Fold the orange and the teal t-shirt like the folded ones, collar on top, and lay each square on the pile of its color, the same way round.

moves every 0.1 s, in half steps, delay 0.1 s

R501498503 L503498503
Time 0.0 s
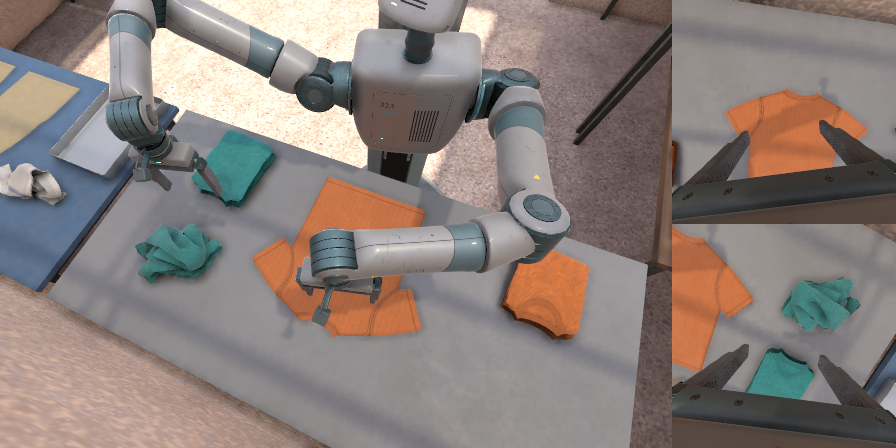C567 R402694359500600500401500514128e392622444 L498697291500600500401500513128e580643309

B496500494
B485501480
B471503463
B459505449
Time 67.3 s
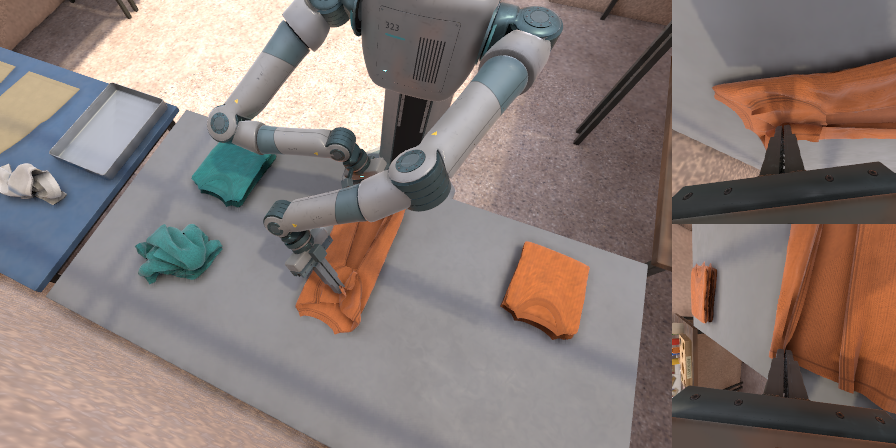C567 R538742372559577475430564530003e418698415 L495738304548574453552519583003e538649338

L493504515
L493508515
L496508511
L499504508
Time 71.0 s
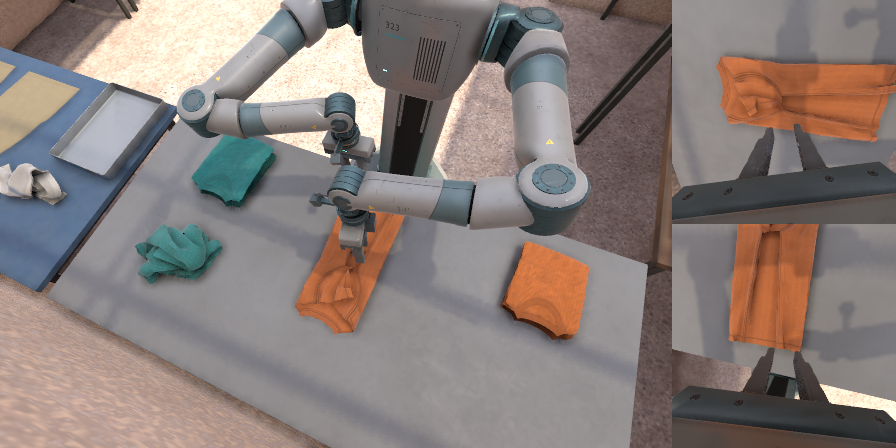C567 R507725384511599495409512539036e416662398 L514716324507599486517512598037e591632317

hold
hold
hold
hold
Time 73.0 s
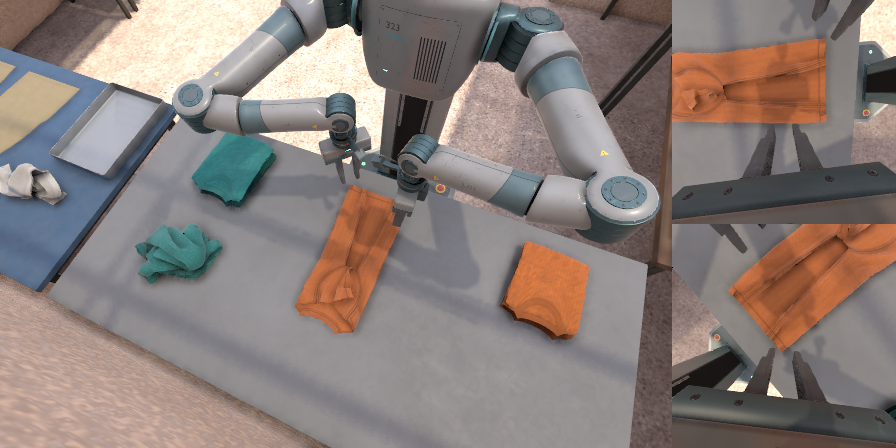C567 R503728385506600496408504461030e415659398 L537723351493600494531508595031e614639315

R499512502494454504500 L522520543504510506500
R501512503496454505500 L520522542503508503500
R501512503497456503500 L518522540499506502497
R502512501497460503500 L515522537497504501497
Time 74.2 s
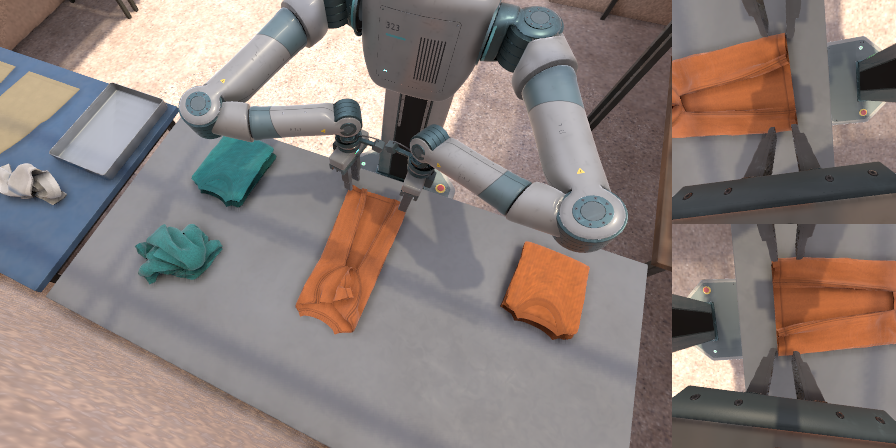C567 R505737386503599490448493415030e419662394 L543736368490599494537510592028e609652315

R513528504494470504500 L497532527
R509520503494478504500 L498524518500502500500
L501512511500502500500
L500504506
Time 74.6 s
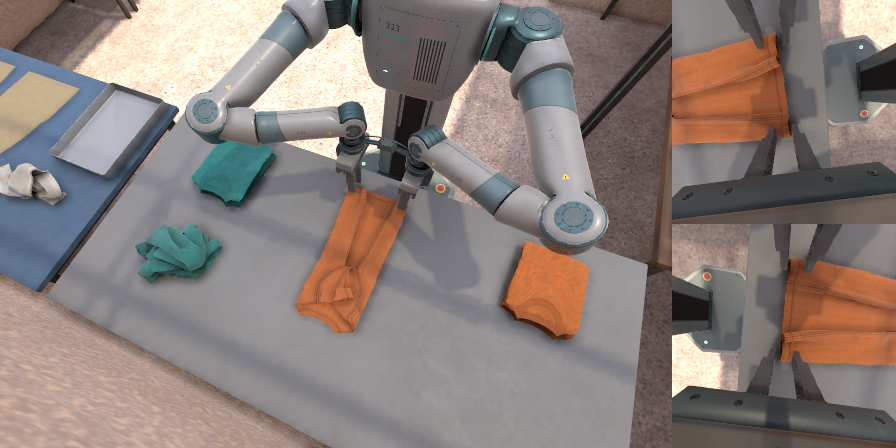C567 R507740386502599488460490409030e422664392 L542741371490599493538510592028e606657316

hold
R501500503
hold
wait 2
R499498502
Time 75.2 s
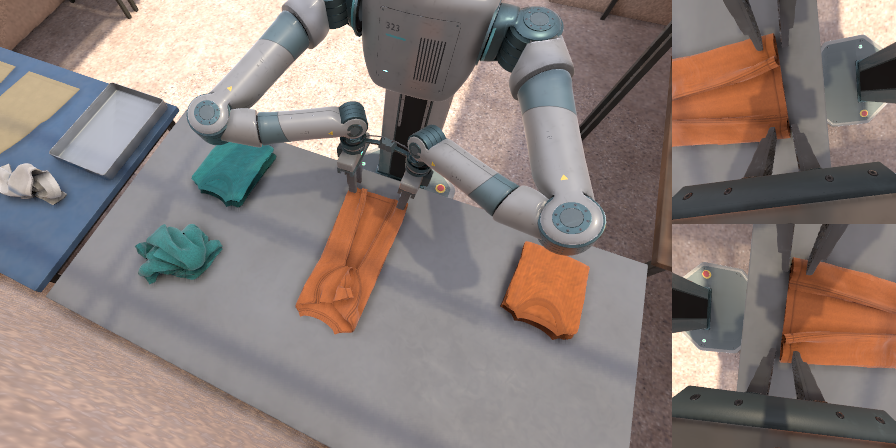C567 R507741386502599488460489409030e422665392 L542741371489599493538510592028e606657316

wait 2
R498506499 L499506502
R497512497 L499512502
R497518495 L499518502
R497520495 L499518502
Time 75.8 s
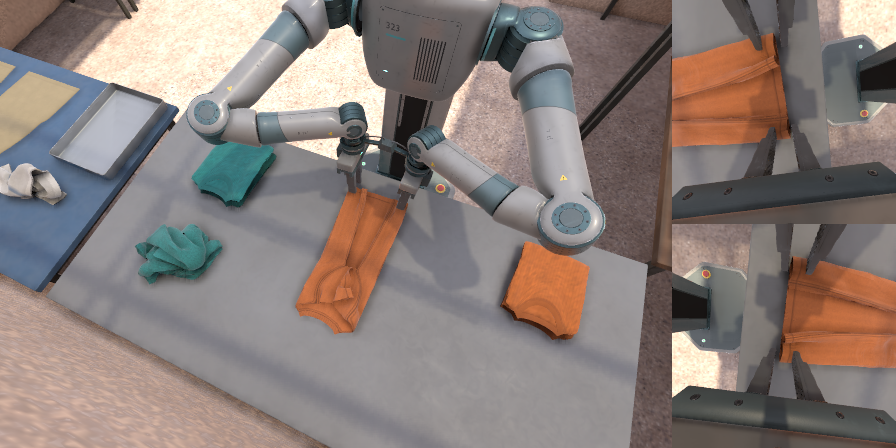C567 R506742386502599488460489409030e421665393 L542742371489599493538510592028e606658316

R499518497 L499518502
R501514498 L499516502
R500512500 L500514500
R499510502 L500512500
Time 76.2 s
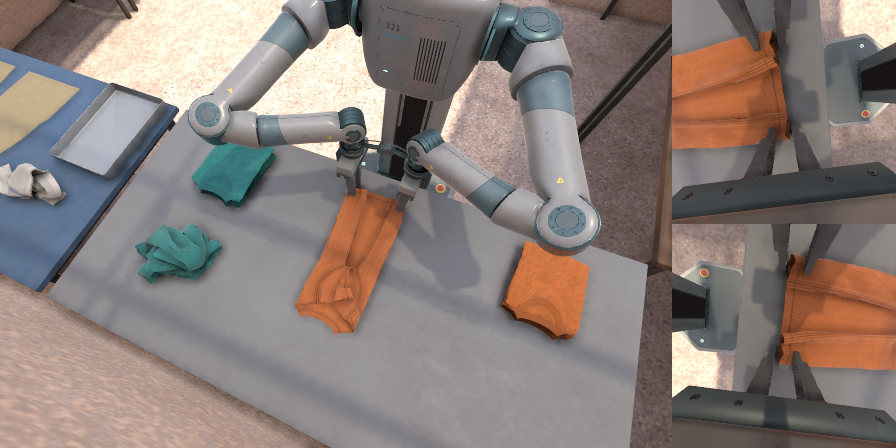C567 R506745385502599488460489409030e421667393 L542745371490599493538510592028e606661316

R501508503
hold
hold
hold
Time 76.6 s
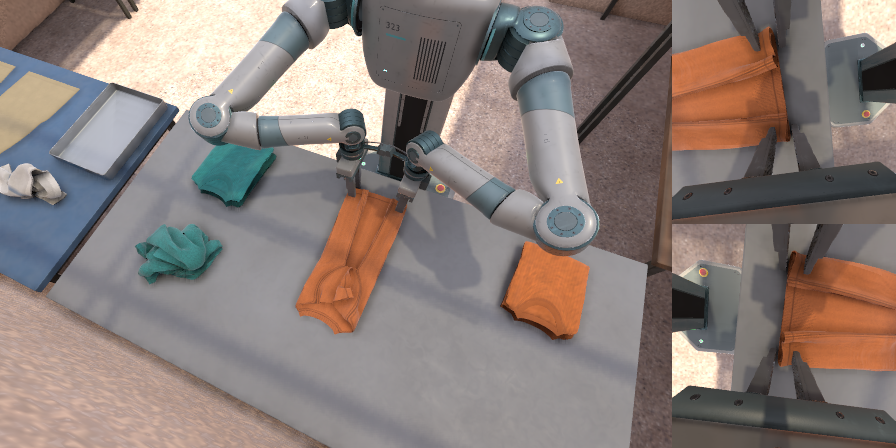C567 R506746385502599488460489409030e421668393 L542746371490599493538510592028e606661316

hold
R500502500500500500494 L500502500500500500495
R501502498500500500489 L500502500500500500490
R499502497 L499502497
R499502496501500498493 L499502497499500502494
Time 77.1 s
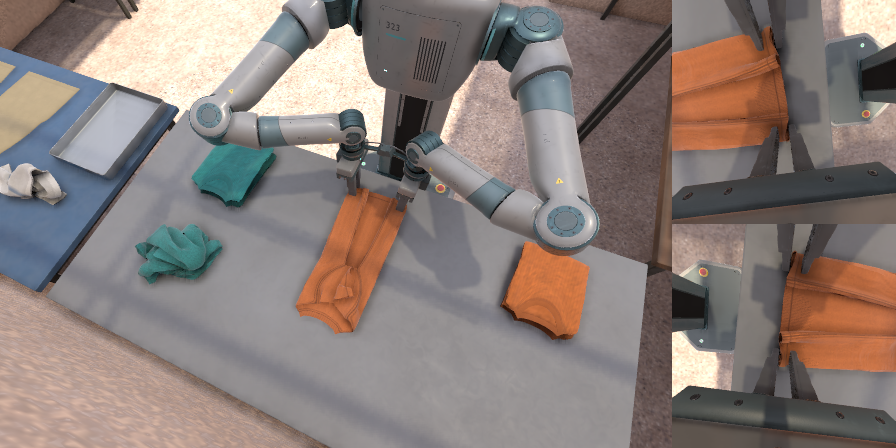C567 R506746385502599488460489409019e421668393 L542746371490599494538510592019e606661316

R497502495 L497502495
R497502495500500500497 L499502496500500500496
L497502495
R497502495500500500497 L499504496500500500497
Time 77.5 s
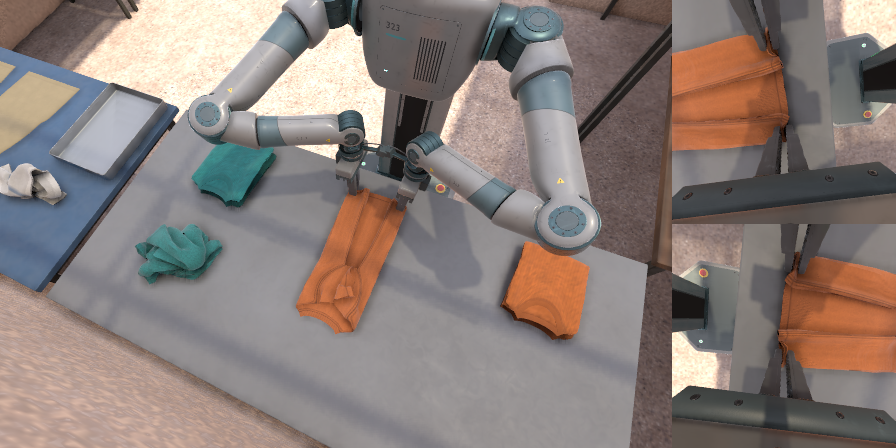C567 R506746384502599488461490409009e421667394 L541746370489599493538510592009e607661316

L497504495
R497502495 L499504496
R497504495 L497504495
R496504494 L497504495
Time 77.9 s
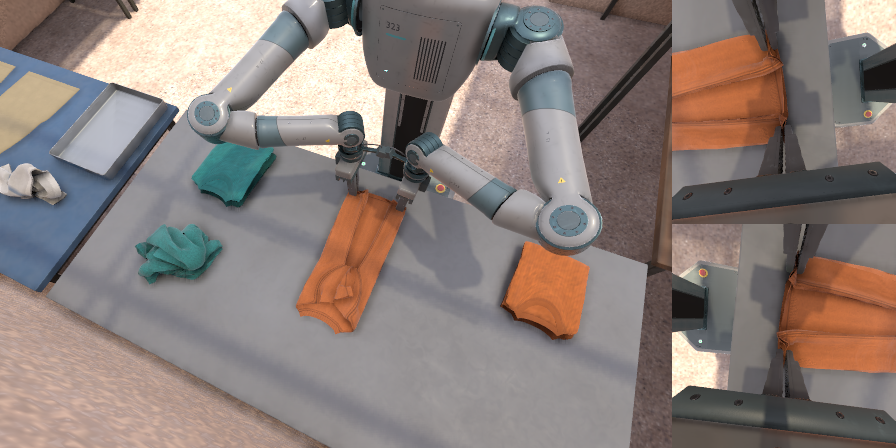C567 R506746383503599488461490409004e420667394 L541746369489599493539511592005e607660316

hold
hold
hold
L501504498
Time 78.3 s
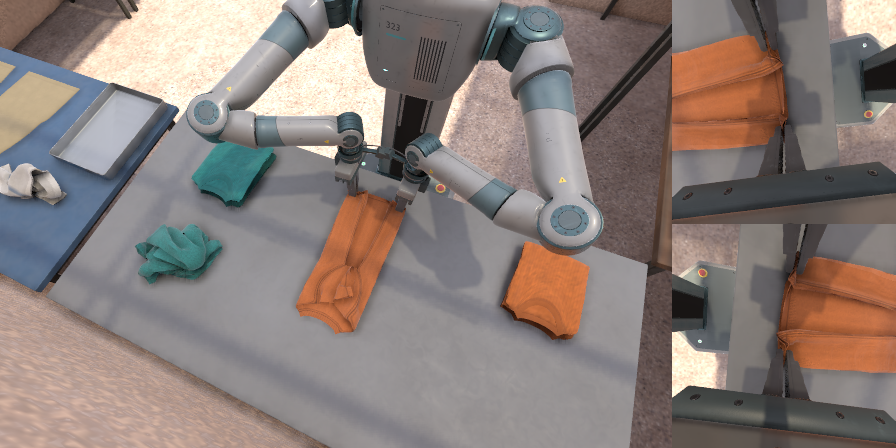C567 R505746383503599488461490409004e420667394 L541746369489599493539510592005e607660316

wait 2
R496488492 L497488491
R493472483503500499500 L492472480503500499500
R489458475503500497500e484454505 L488458473504500499500
R489450471503500497500e479444506 L486450472506500500500
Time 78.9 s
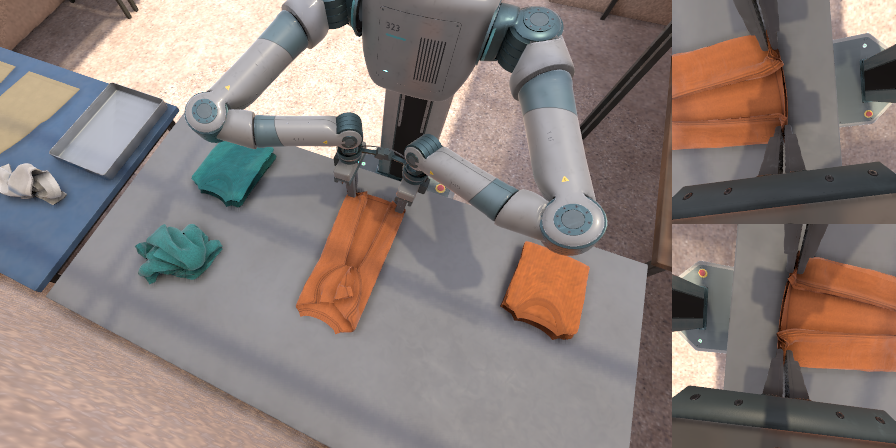C567 R504743380503599489461491409004e419664395 L540743366489599494539509592005e609657316

R489448471503500497500 L484446472506500500500
R487448468503500497500 L485446470
R488448466503500497500 L484446465504500499500
R486448466505500497500 L484446465504500499500
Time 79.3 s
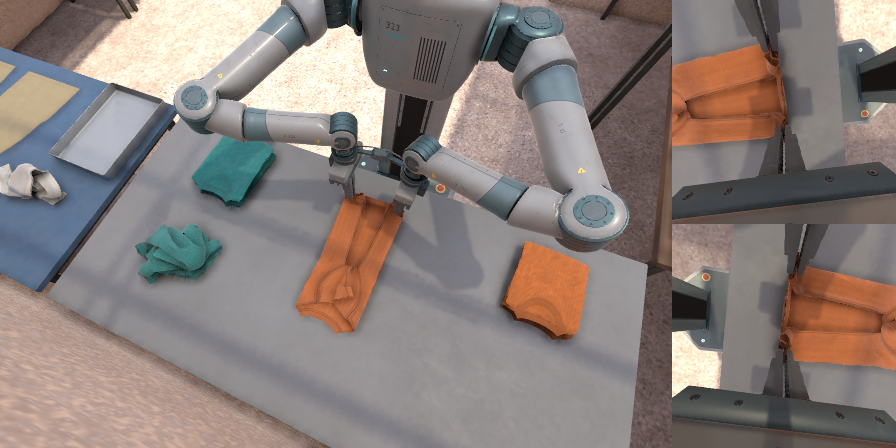C567 R502735375505599491461493408004e416656395 L537735361490599497539507592005e611649315

R485448463 L483448463504500499500
R485446461503500497500 L483446463
R484446459503500499500 L482448460503500499500
R482446458503500499500 L482446460503500499500e508454503
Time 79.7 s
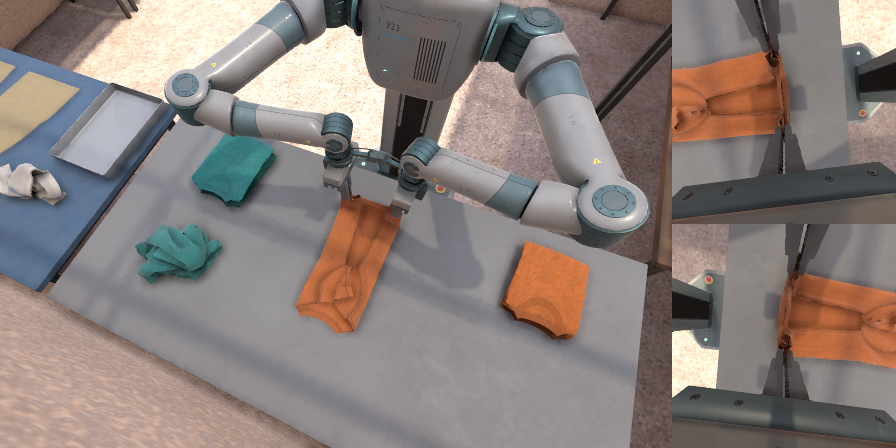C567 R500727369506600493460496408004e415649397 L535726355490599500539504592005e614642315

R482448458503500499500 L482448460503500497500
R482450458503500499500 L482448460
R484450461503498499500 L481450462504500499500
R483452463503498499500 L483452463
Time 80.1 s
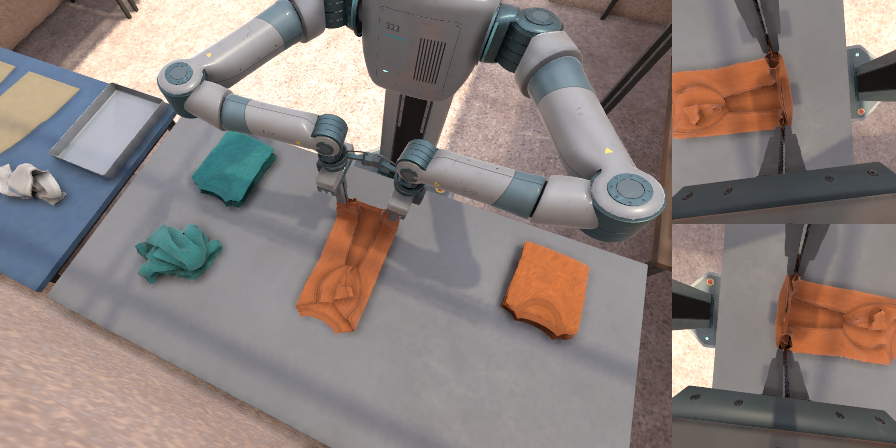C567 R497719362507600495461498408004e414643397 L532718348491600501539502592005e614635316

R485450463503500499500 L485452463504500499500
R487452464504500499500 L484452465
R487452464 L484454465503502499500
R485454463503500499500 L482454465503502499500
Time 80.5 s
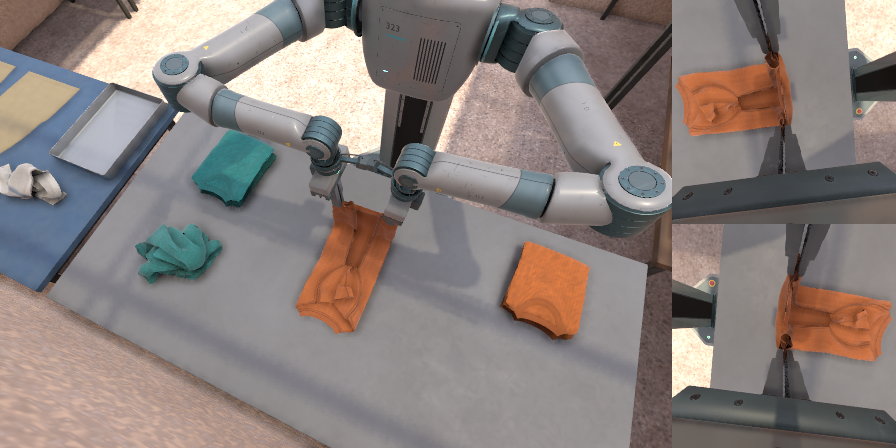C567 R495711356508600497461500408004e414639397 L529711342492600504539500592005e615631316

R484458461503500499500e503476499 L482458460503500499500
R482462458503500497500e508478494 L480460460503500497500
R482464454505500497500 L479464455505500497500
R479466449505500497500 L477466450505500497500
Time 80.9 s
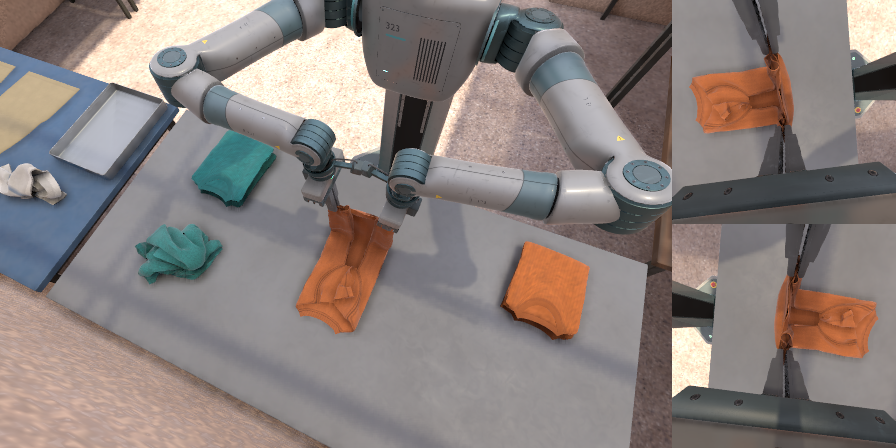C567 R492705349509600499461503408004e415635397 L526705336493600506539497592005e613628316

R477472444505500497500 L476472446505500497500
R475478441505500497500 L473478442507500498500
R475488437507498498500 L472488438507502498500e469504498
R473498434507498498500 L471498435507502498500e461508497
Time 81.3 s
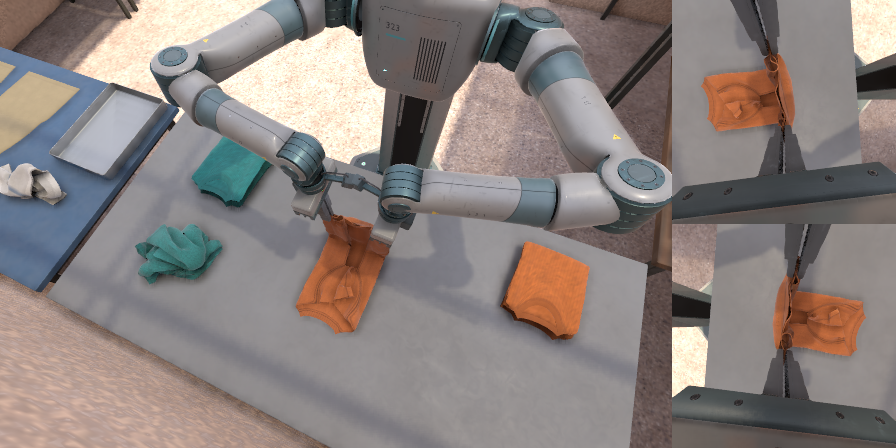C567 R488702340510599503461507408004e417634395 L522701326494599510540493592005e610628316

R473506434507498498500 L471506435505500497500
R475512437505500497500 L470512437505500497500
R475518441505500497500 L475518443505500497500
R477524448 L477524448
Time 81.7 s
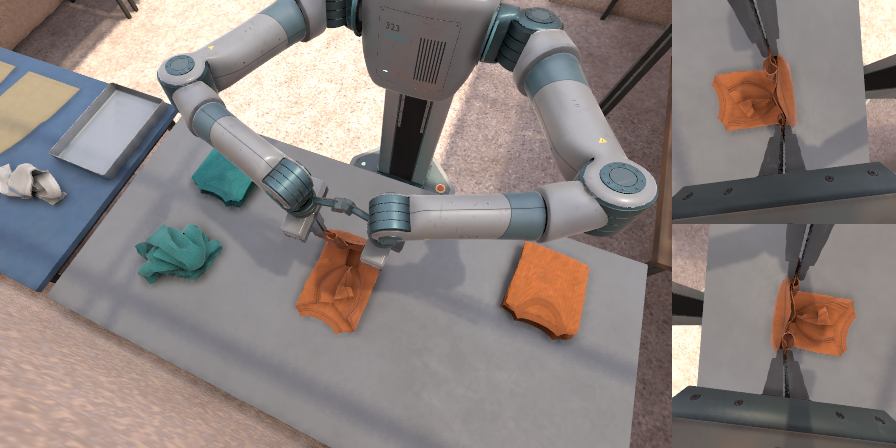C567 R484704329512599507462511408004e421636390 L517703316496599514540489591005e604630316

R480530453503500499500 L480532453503500499500
R480536458503500499500 L483536456503500499500
R482542460503500499500e524524478 L484542461
R484546461503500499500 L483544463503500499500e462530500
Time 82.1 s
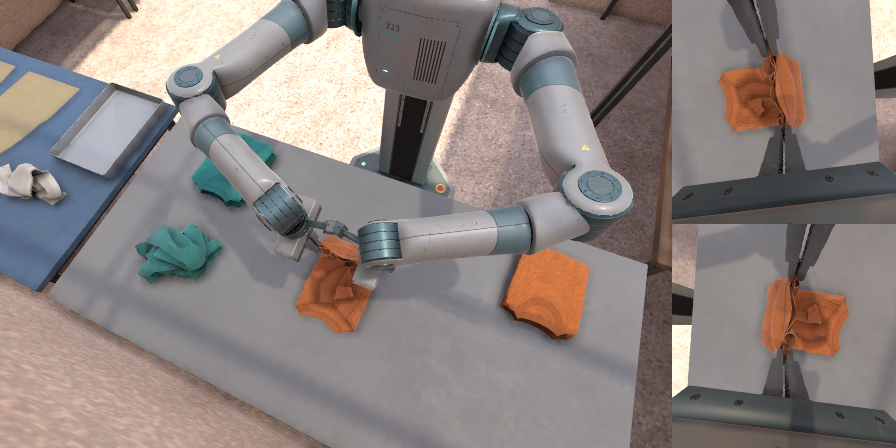C567 R480709322513599509463514408004e425640387 L514709308497599516540487591005e599635315

R483546463 L485546463503500499500
R486542466503500499500 L484544467503500499500
R489532477 L489532475
hold
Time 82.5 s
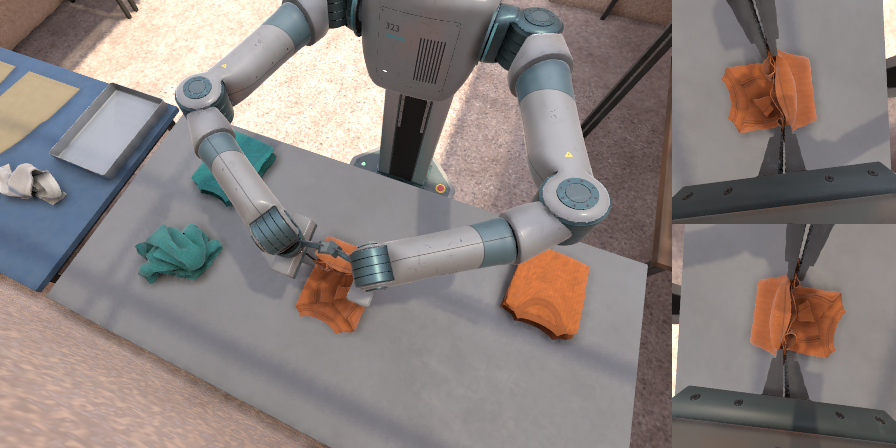C567 R478716316514598511463516409004e428644384 L511716303498598518540485590005e594639315

hold
hold
hold
hold
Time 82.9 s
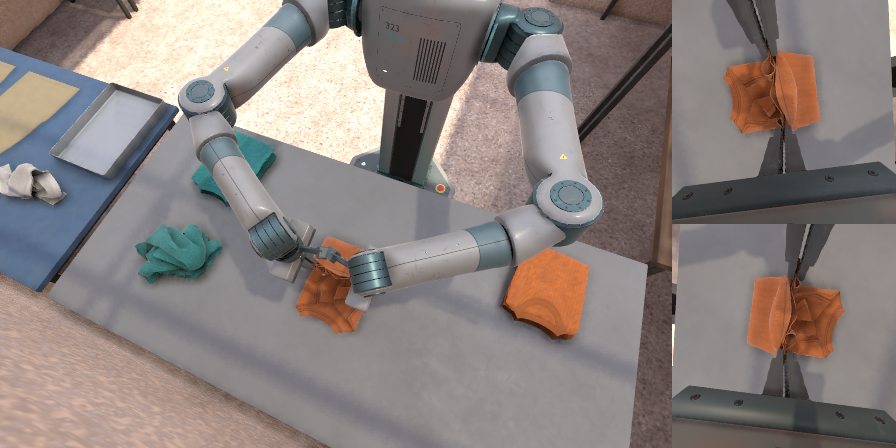C567 R478717316514598511463516409004e428644384 L511717302498598517540485591005e594640316

hold
hold
hold
L500498500
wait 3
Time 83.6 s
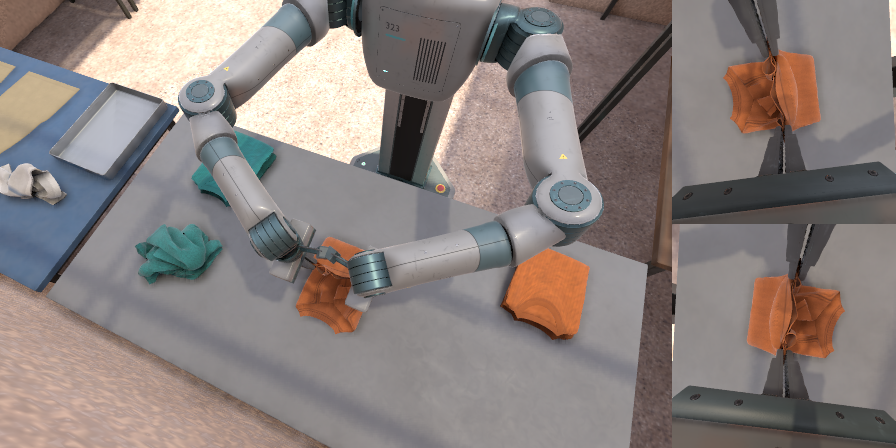C567 R478717316514598511463516409004e428644384 L511717302498598517540485591005e593640316

hold
R495512490 L497512491
R489526477503500499500 L493524477503500499500
R483538469 L490536467
R480540466 L489540463
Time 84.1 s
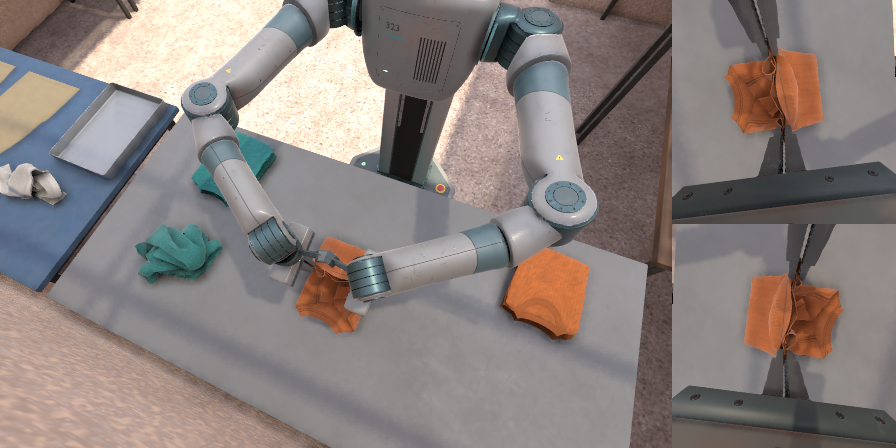C567 R476720313514598512463517409004e431647382 L510720299498598518540484590005e591642316

R482540466502500501500 L489542465503500499500
R482538471502500501500 L490538467
R485536474503500499500 L491536472503502499500
R487534475 L490536473
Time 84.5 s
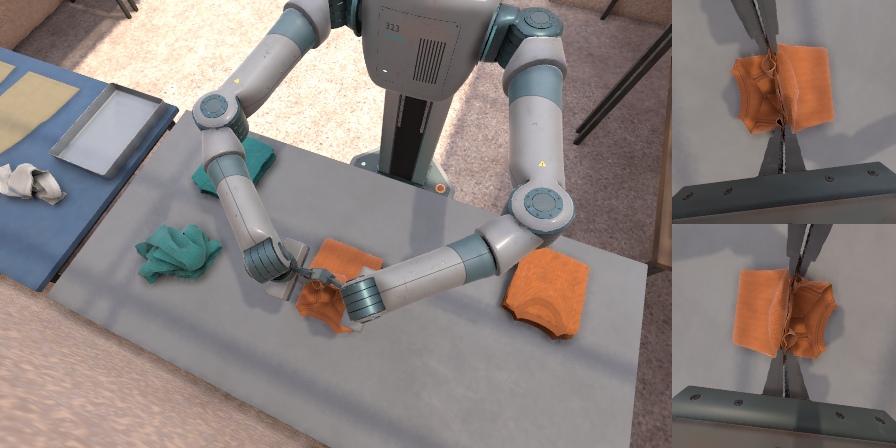C567 R473727307515598514463518409004e436651379 L508726293499598520540482590005e585647317

R489534477503500499500 L491534476503500499500
R490534480 L492534480503500499500
R490530480503500499500 L492532480503500499500
R493530483503498499500 L493530483503500499500
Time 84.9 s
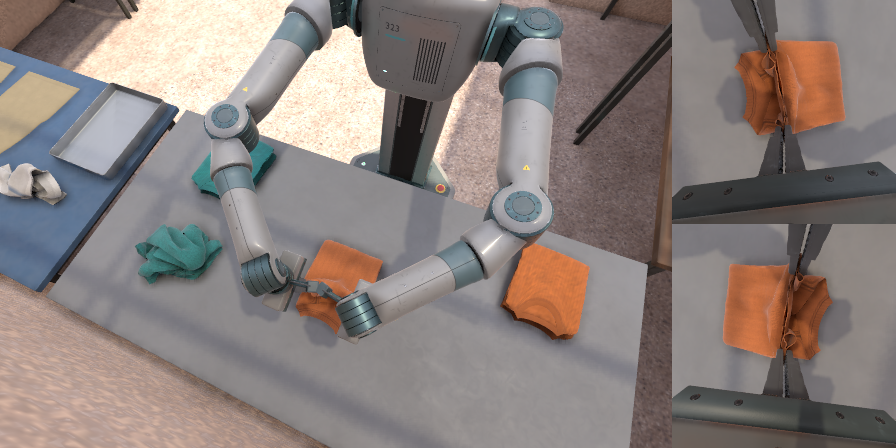C567 R471732304516598515463520409004e441655376 L506732289500598522540480589005e579652318

R492528485504498499500 L492528485503500497500
R494528485 L494528487503500497500
R494526487503500499500 L496526488503500497500
R496524492503500499500 L496524492
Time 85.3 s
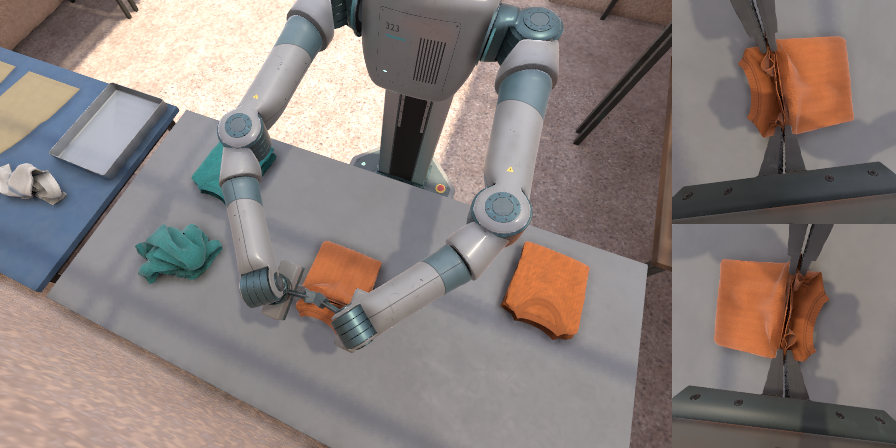C567 R470737301517597518464523410004e448658373 L505737286501597524540477589005e572656320

R497516497 L499516496
L500506500500500500500
hold
L501498503
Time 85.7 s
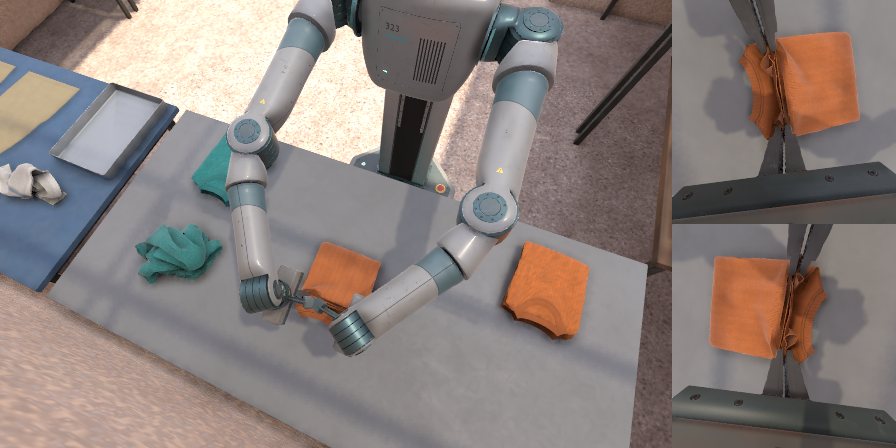C567 R470740300517597519464524410004e450660372 L505739286501597525540476589005e570657322

hold
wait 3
L503498505
R502496507
hold
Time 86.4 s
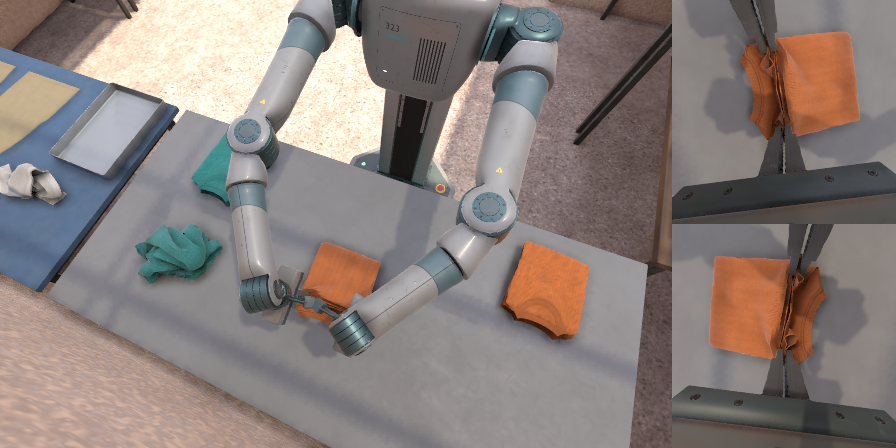C567 R470740300517597519464524410004e450660372 L505739286501597525540476589005e570657322

hold
hold
hold
R500500500 L502500501
R499504497 L501504498
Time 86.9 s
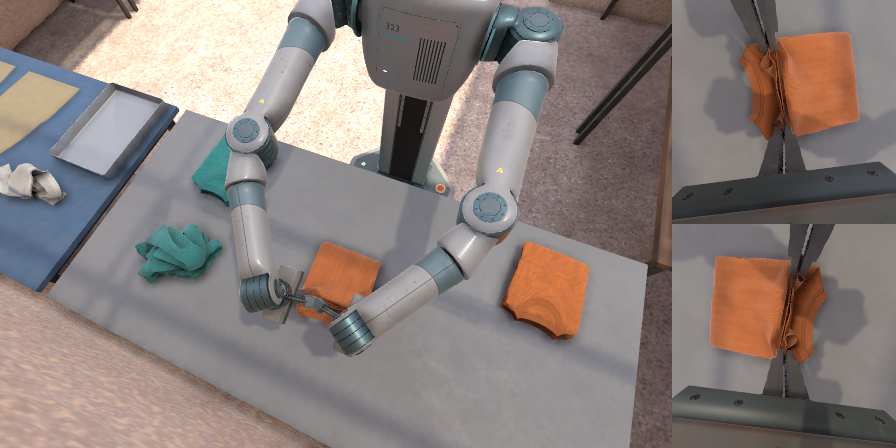C567 R470739300517597519464524410004e450660372 L505739286501597525540476589005e570657322

R499506496 L497506497
R499506497500500500505 L497508497500500500504
R501504498 L497506497
R500502500500500500508 L498502499500500500509
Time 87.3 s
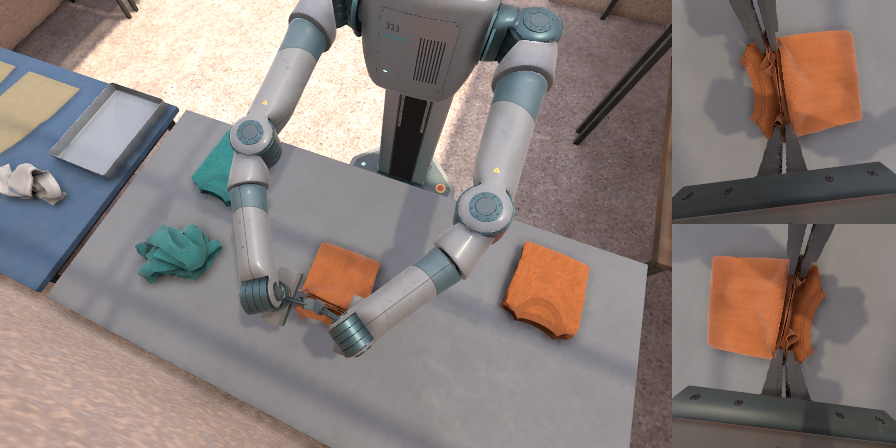C567 R470741299517597519464524410009e453660371 L504740285501597525540476589007e567659323

L500500500
R500498500 L500498500
R499498497495500503500 L499498496496500501500
R496496492492500504500 L498496493492500504500
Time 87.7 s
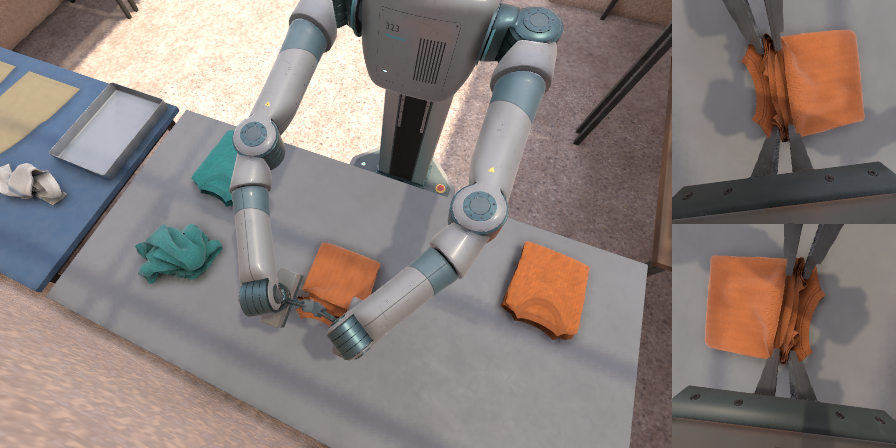C567 R469741298517597519464524410017e454661370 L504741284501597525540476589016e566659323

R495496490490500505500 L495496490488500504500e508490496
R495494490488502504500 L496494488487500506500
R496494488485502506500 L496494488487498506500
R494496487485502506500 L496496486487498506500
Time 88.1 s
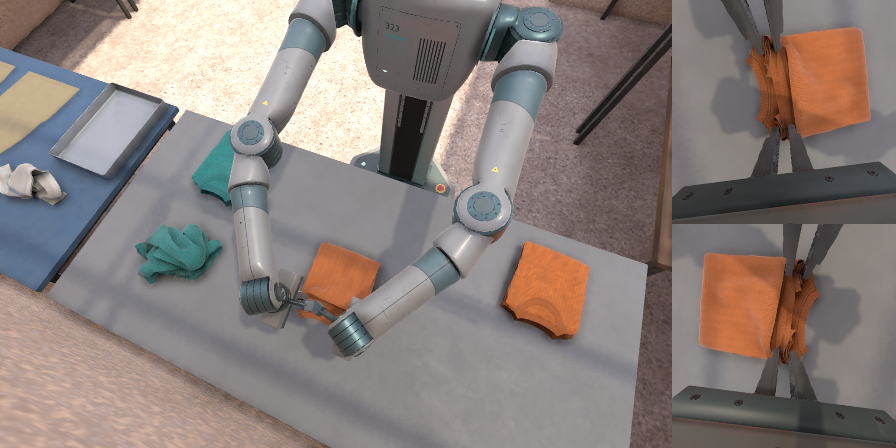C567 R469741296515598514463518409017e450660372 L503741282499598520540482590016e569657322

R494496487485502506500 L494496487487498506500
R494494487485502506503e484490505 L494494487485500506503
R494484492485502506500 L499484491485498506500
R494474498485500506504 L504472495485498508500
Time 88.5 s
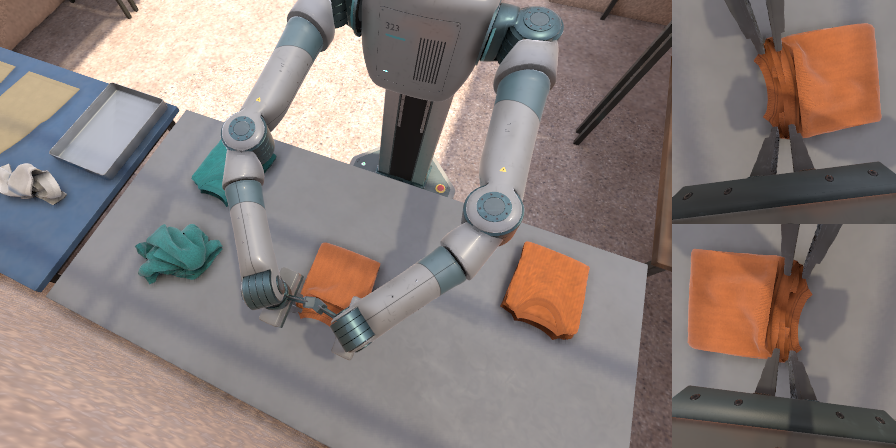C567 R467740294512599506462510408020e446658374 L502740279496599513540490591019e573655320

R494466504485500506500 L507464498485498508500
R496462507485502506500 L508460501485498508505
R496460505485502506500 L506458500485500508500
R496462507485502506500 L506462500485500506500e532468492
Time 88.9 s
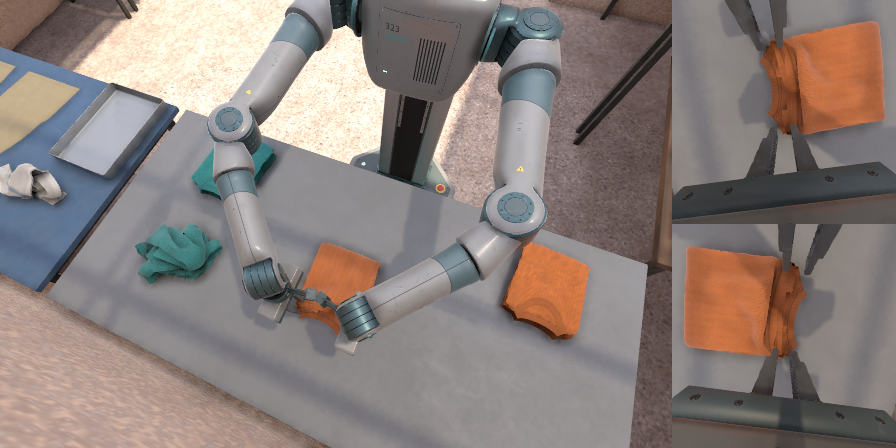C567 R466736294508600498461501408022e438654378 L503735278492600504539499592024e582651317

R497470503 L504472501490500505500
R499482504493500502503 L504482501
R501492504497500501500
hold
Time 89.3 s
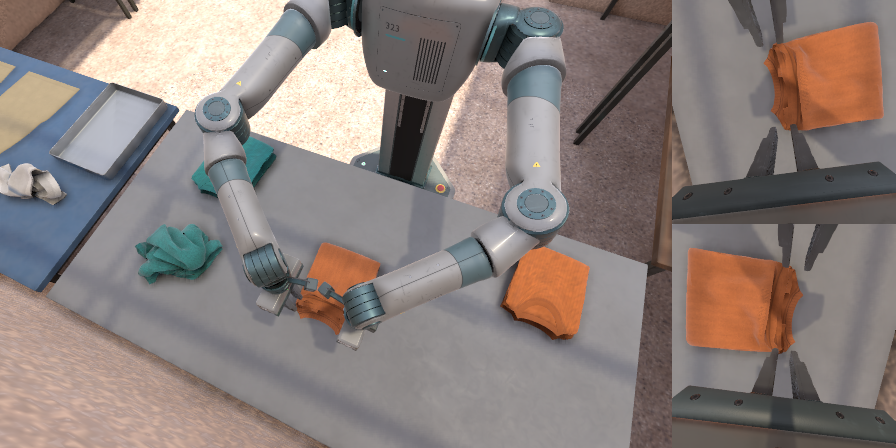C567 R466731294506599492461495408025e434651380 L503731278490599499539505592024e586647317

R501498503
hold
hold
hold
R486486529 L496496526499500497515
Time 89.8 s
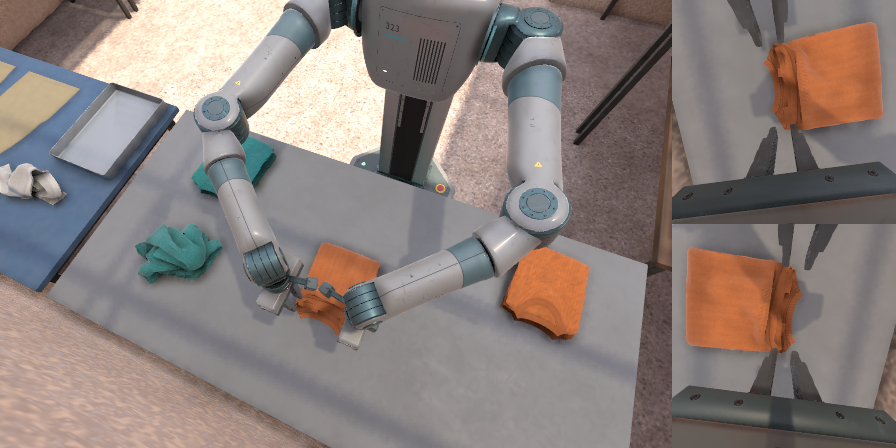C567 R466731294506600492461495408025e434651380 L503731278490599499539505592024e586647317

R472474554500500500504 L491496547499500496530
R456464574e430476553 L486494567500500494500
R454462582500500500506e428474558 L484494573501500492515
R456462582e432474559 L485494571503500492500
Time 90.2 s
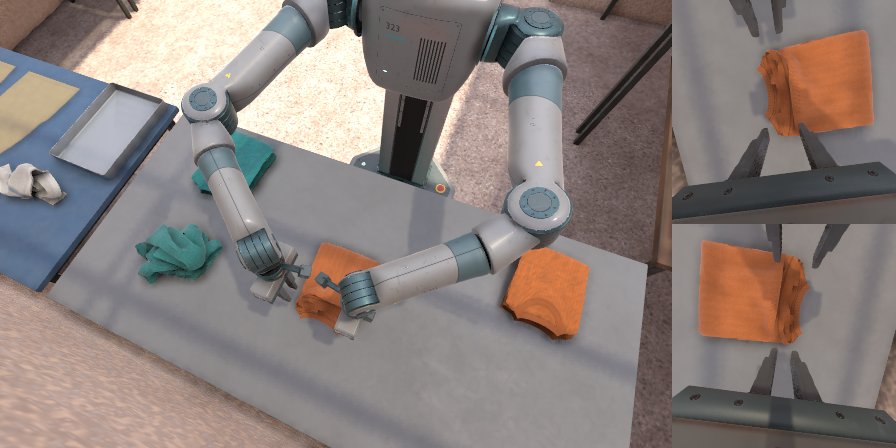C567 R460727303505599491460494408025e424647387 L501730286492600498539505592070e585645317

R461468580501500498509e436480561 L486498567503500492515
R466470575 L488498561503500492500
R472472571 L489498558501500492515
R482476568 L492496554501500492500
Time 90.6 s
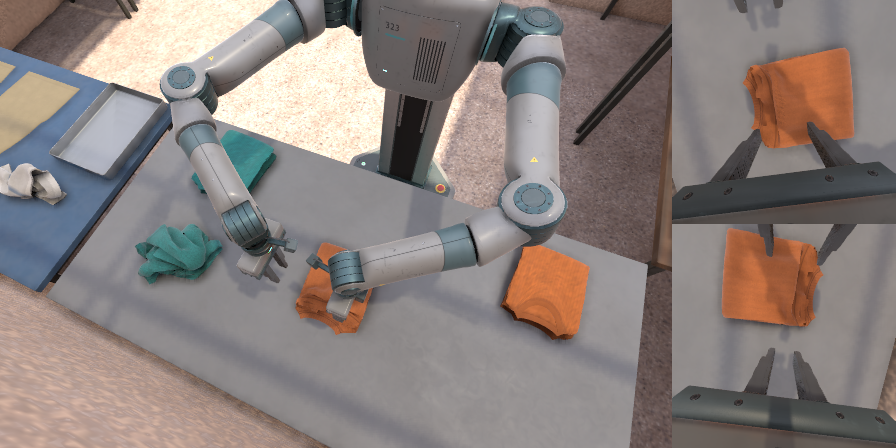C567 R454723315506599491460494408034e414644397 L499731296497600499539502592100e582644317

R487480563502500501500 L494498551500500494506
R496484558 L495504547501500496500
R501488553502500501503 L496514543501500498505
R504490550500500500500 L497528541
